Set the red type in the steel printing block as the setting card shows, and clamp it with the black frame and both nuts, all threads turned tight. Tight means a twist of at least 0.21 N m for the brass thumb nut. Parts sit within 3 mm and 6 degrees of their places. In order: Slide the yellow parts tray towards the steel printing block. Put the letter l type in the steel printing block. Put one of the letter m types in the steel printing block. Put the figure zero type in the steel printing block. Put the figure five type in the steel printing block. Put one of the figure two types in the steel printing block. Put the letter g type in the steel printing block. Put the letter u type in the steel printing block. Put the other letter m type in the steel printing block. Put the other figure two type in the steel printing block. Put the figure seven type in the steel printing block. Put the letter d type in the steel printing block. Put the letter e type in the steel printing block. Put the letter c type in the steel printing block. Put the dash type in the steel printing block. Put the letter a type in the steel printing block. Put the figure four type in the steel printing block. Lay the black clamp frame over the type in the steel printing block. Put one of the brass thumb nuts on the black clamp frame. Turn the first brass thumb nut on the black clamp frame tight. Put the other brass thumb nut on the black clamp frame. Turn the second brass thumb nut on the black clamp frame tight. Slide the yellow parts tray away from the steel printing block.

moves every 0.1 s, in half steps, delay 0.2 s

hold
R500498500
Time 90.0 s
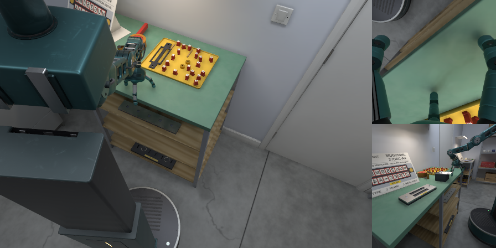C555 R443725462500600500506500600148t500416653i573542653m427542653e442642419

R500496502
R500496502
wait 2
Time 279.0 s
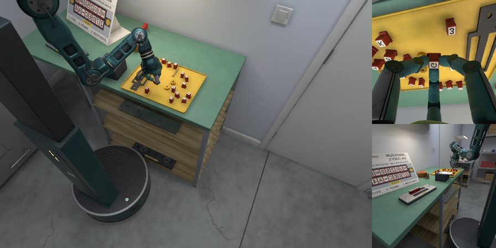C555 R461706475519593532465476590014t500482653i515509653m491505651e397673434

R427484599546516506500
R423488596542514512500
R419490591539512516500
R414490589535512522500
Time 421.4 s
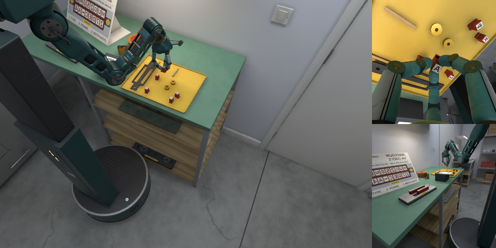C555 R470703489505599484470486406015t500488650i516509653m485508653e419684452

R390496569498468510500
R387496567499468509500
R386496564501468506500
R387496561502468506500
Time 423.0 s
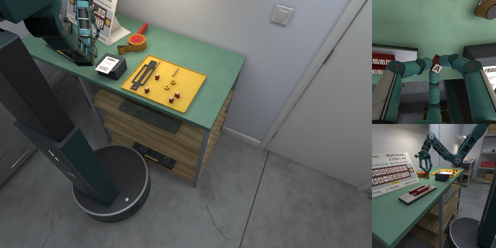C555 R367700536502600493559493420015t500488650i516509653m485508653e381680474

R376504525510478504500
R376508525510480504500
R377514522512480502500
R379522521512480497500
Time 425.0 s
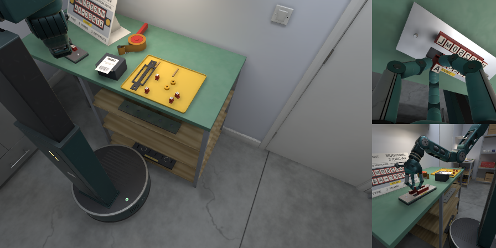C555 R315714545505600508583500444015t500488650i516509653m485508653e360673476

R500526500
R499522498
R499518498
R502512499
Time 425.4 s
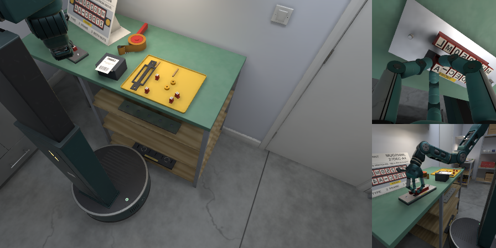C555 R315719545505600508583500445015t500488650i516509653m485508653e360674475

R504506498
R504502498
hold
hold
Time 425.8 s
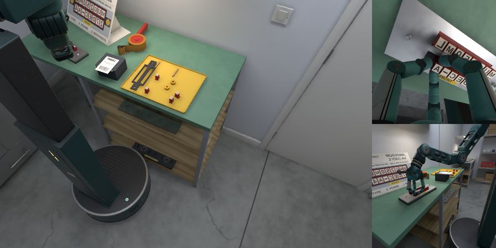C555 R316720544505600508583500445015t500488650i516509653m485508653e361675474

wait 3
Rt500498501i496497498m504498498
Rt500494502i499499499m500500499
Rt500492502i502501500m497502500
hold
R503498501m498501499
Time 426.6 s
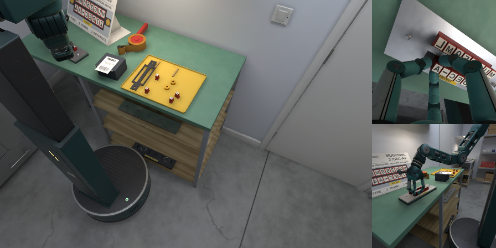C555 R316720544505600508583500445019t500484652i516509653m484509653e361675474

Ri502501500
hold
hold
Rm500500501
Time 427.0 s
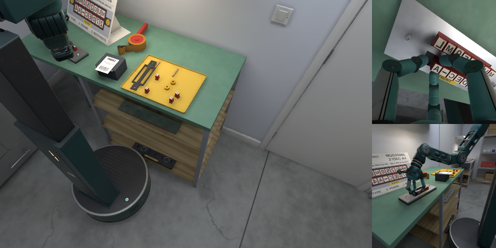C555 R316720544505600508583500445024t500480653i517510652m482510652e361675474

hold
R500500500t500497500i503502500m498501500
R500488500i505503500
R502470499499502503500t500497500m498501500
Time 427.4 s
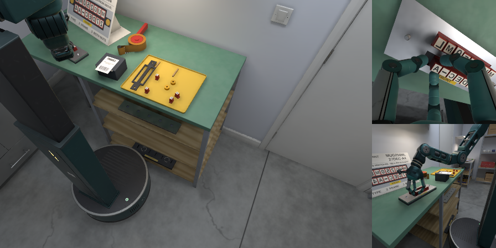C555 R316720544505600508583500445027t500478653i519511652m481511652e361675474

R517450499495506509500i502501500
R539440501487514514500i499500500
R578450499480522519500
R611470496476528521500
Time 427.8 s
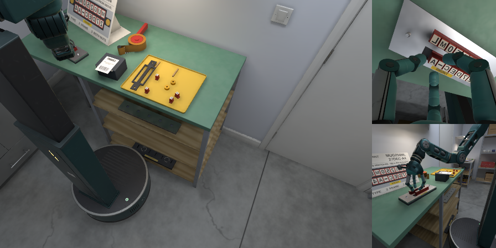C555 R322709544497600502579503438032t500476653i522512652m480512653e363674476

R629486491477530518500
R632492489479530513500
R628496485482528510500
R627500481485528506500
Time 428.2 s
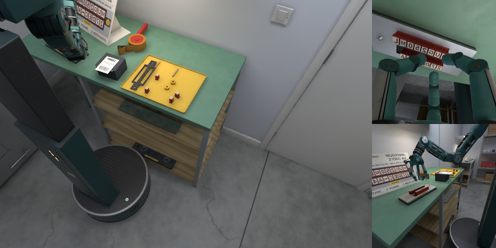C555 R350706542483598488562501422031t500476653i521512652m480512653e378678477

R626502479489526505500
R627502476493526503500
R626504470494528501500
R623502467493528499500
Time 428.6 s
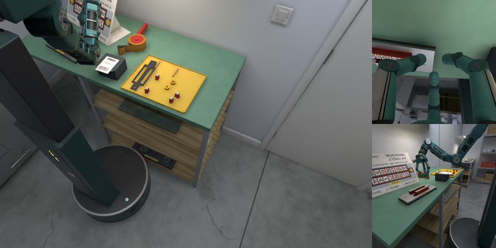C555 R377706537477596486545498411031t500476653i521512652m480512653e392681472

R621502464495528498500
R620502460497530497500
R619504454498530494500
R618502450497528493500
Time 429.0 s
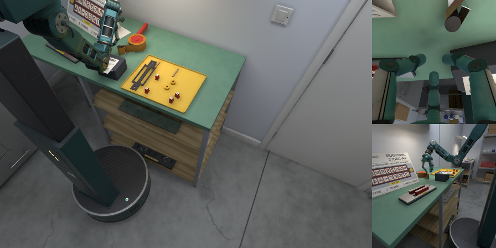C555 R401706530474596488526495404031t500476653i521512652m480512653e402684466

R616502446497530493500
R612500441499530492500
R610500438499530492500
R609500434498532490500
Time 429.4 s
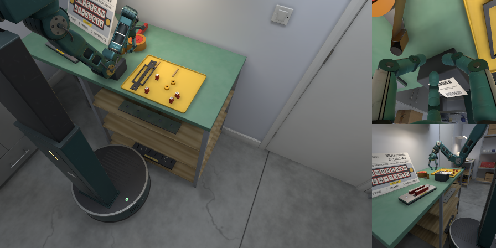C555 R430706516477597494500494400031t500476653i521512652m480512653e410685459

R605498431498532490500
R604496428497530488500
R602496424499530487500
R597496422499532487500
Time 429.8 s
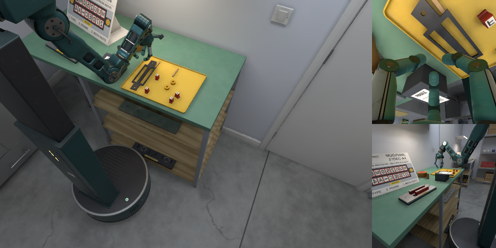C555 R451706503482598497479493403031t500476653i521512652m480512653e416686452

R595496416497532488500
R592494415496530486500
R591496411496530486500
R587498409497532488500
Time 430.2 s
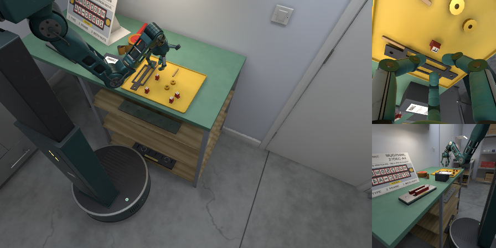C555 R472705484490600500455495411031t500476653i521512652m480512653e422685445

R582504406497530488500
R577510411497528488500
R554524433499522492500
R531534461500514496500
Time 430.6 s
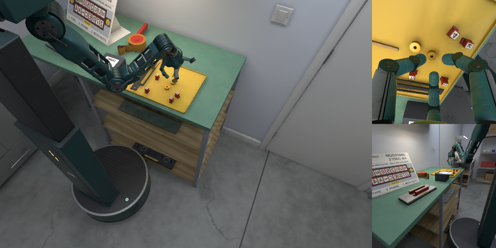C555 R493707462499600500434499425031t500476653i521512652m480512653e427684437

R513526484
R501510497
hold
hold
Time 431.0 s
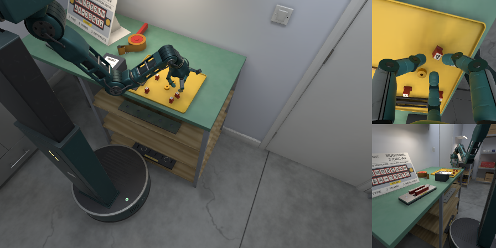C555 R495711459500600500431500427031t500476653i521512652m480512653e426685435

R501520497
R500540496
R498542496
R499532498
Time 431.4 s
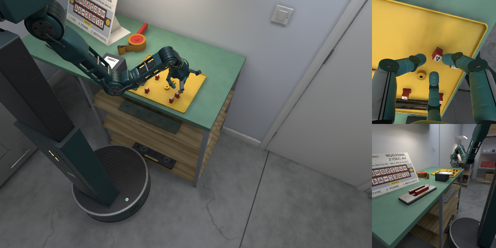C555 R495717458500600500431500427031t500476653i521512652m480512653e424686434

R500526500
R500522500
R498512501
hold
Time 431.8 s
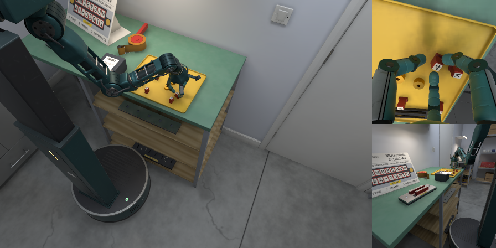C555 R495722458500600500431500427031t500476653i521512652m480512653e422687434

R500500500
hold
Rt500503500i498499500m503498500
Rt500509500i493496500m507496500
Rt500511500i490494500
Rt500504498i495497498m505497498
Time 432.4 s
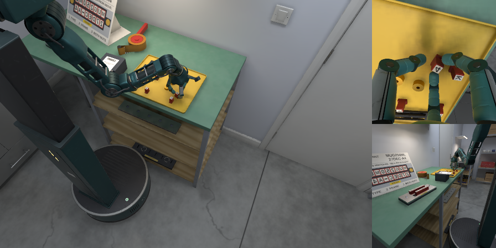C555 R495722458500600500431500427025t500480653i519511652m483510653e422687434

Rt500502498i496498497m505497497
hold
hold
hold
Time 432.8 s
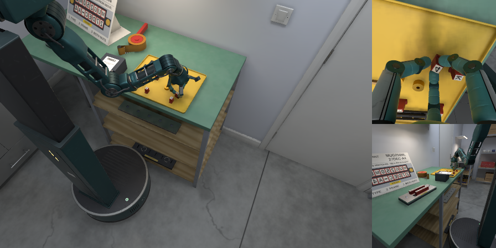C555 R495722458500600500431500427017t500485651i516509652m485509652e422687434

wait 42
R500498500
R500484500
R500466500
R500450504491492495500
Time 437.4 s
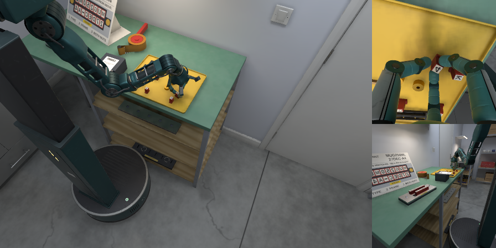C555 R495721458500600500431500427017t500486651i516509652m485509652e422687434

R496440510481480491500
R490448524462458483500
R484462535447440477500
R478468546442430477500
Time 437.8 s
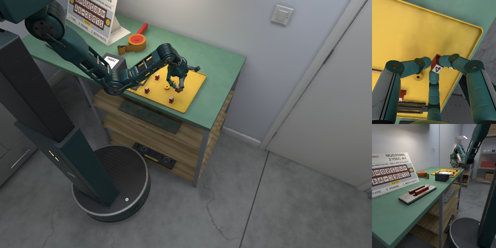C555 R494708461513597481449490414017t500486651i516509652m485509652e425685438

R471468556442428477500
R466468562443428479500
R460470565443428479500
R455470569443426479500
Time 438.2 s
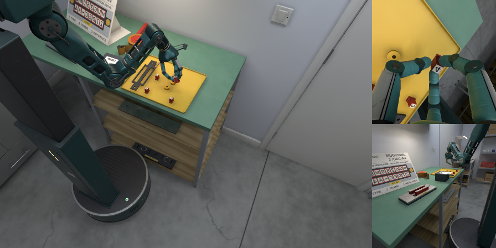C555 R488701473547577458494455411017t500486651i516509652m485509652e418686448

R449472574443426479500
R441472577443428479500
R436472579443428479500
R430474582442428477500
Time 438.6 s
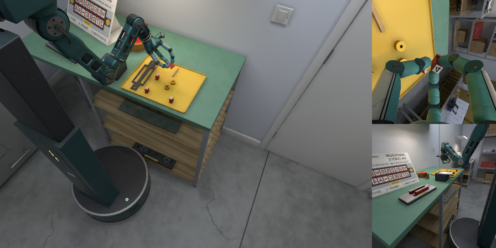C555 R477693489581548466525420446017t500486651i516509652m485509652e407688453

R426476581442430475500
R421478579441430473500
R414480580441430473500
R408482580440432471500
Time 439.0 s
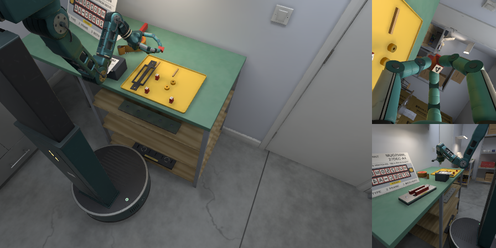C555 R463688506597525495524403494017t500486651i516509652m485509652e396690453

R406484579442434470500
R401490575442438470500
R398494572442440470500
R395500571440444471500
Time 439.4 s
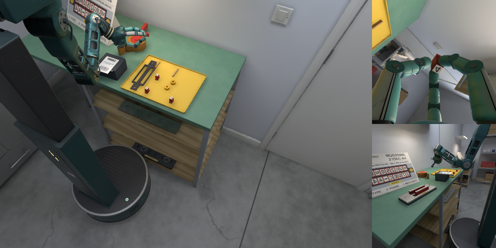C555 R439684526591510541488413548017t500486651i516509652m485509652e388691451

R394506567441446473500
R391514561439448474500
R390518558440450476500
R388526554437450479500
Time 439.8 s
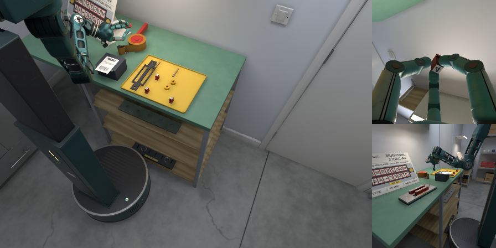C555 R417686540573517566453442567017t500486651i516509652m485509652e382689454

R389532550433452481500
R389536545428452485500
R390540543424452491500
R396544538422452496500
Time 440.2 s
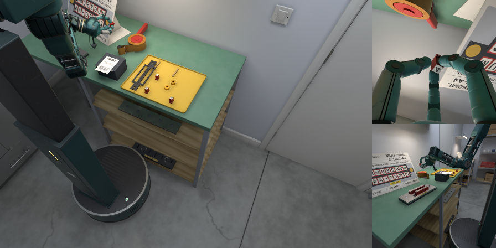C555 R389694552548549572420491560017t500486651i516509652m485509652e374685462

R405544532419450500500
R416540523418448507500
R429538517419448513500
R446534510424448519500
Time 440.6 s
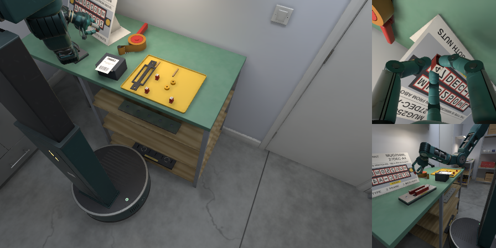C555 R370704557528583549405515528017t500486651i516509652m485509652e365674477

R458530505431448523500
R475528502448458520500
R489526500468472516500
R495516498487486510500
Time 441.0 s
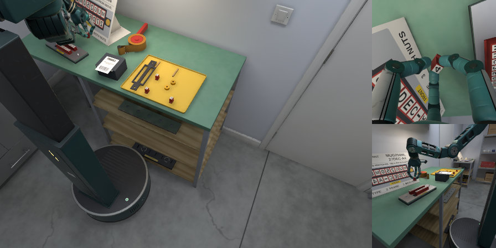C555 R359711558504600506401505486017t500486651i516509652m485509652e364661490

R499504498497496503500
hold
R500500500
hold
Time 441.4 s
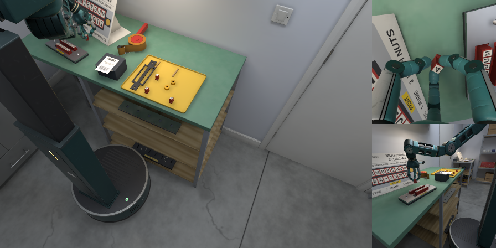C555 R359713557500600500402500480017t500486651i516509652m485509652e364659492

hold
hold
hold
hold
R499520503500498500500
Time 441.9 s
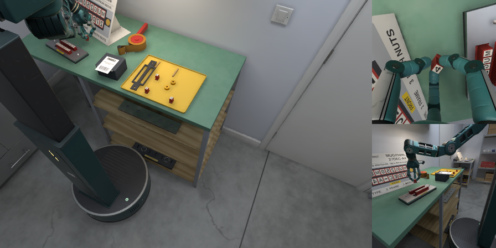C555 R359714557500600500402500480017t500486651i516509652m485509652e364659492

R499538503499496498500
R499540503
R499532503
R500522500
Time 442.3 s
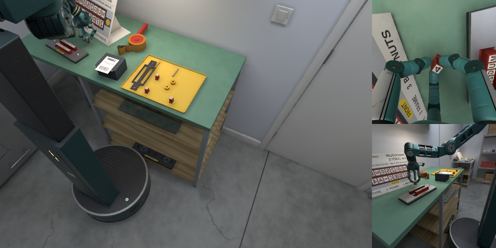C555 R358721558501600499402501478017t500486651i516509652m485509652e364659493

R502514499
R502508499
hold
hold
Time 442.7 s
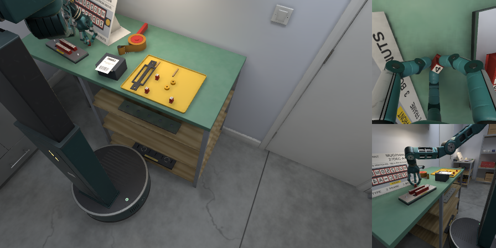C555 R359724558501600500402501478017t500486651i516509652m485509652e364658493

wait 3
Rt500498500i498499499m503498498
Rt500494501i501501500m498501500
Rt500491502i504503501m494503501
Rt500492502i505503501m494504501
Rt500495500m495503500
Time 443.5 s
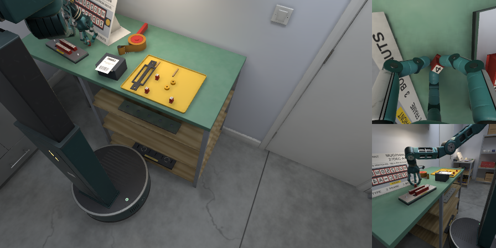C555 R359724558501600500402501478024t500480652i518510652m483510652e364658493

Rt500498500m498501500
hold
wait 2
R500486500t500501499i498499499m502499499
R500468500t500504499i494497498m506497498
